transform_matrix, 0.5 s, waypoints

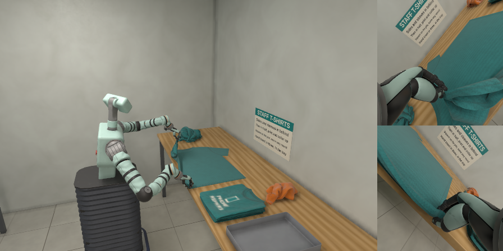R 510 -225 11, 15 0 -99, 99 1 15, 1, tips 14 34 103, 18 48 104, 4 49 104. L 560 274 174, 0 0 -100, -99 13 0, 0, tips 12 -45 100, 19 -46 105, 4 -40 103. Base. Camera 84 -1703 960, 27 91 -31, 96 -29 -1
right matrix: -0.013 0.989 0.148 0.510 1.000 0.014 -0.002 -0.225 -0.004 0.148 -0.989 0.011; gripper: 0.001; thumb: 0.014 0.034 0.103; index: 0.018 0.048 0.104; middle: 0.004 0.049 0.104
left matrix: -0.127 -0.992 0.000 0.560 -0.992 0.127 -0.005 0.274 0.005 -0.001 -1.000 0.174; gripper: 0.000; thumb: 0.012 -0.045 0.100; index: 0.019 -0.046 0.105; middle: 0.004 -0.040 0.103
base: 0.000 0.000 0.000

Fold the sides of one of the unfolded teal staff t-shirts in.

right matrix: -0.013 0.997 0.071 0.519 1.000 0.013 0.007 -0.225 0.006 0.072 -0.997 0.029; gripper: 0.000; thumb: 0.014 0.049 0.097; index: 0.017 0.037 0.100; middle: 0.003 0.043 0.102
left matrix: -0.127 -0.992 0.000 0.566 -0.992 0.127 -0.004 0.274 0.004 -0.001 -1.000 0.173; thumb: 0.017 -0.065 0.085; index: 0.016 -0.024 0.093; middle: 0.004 -0.035 0.100
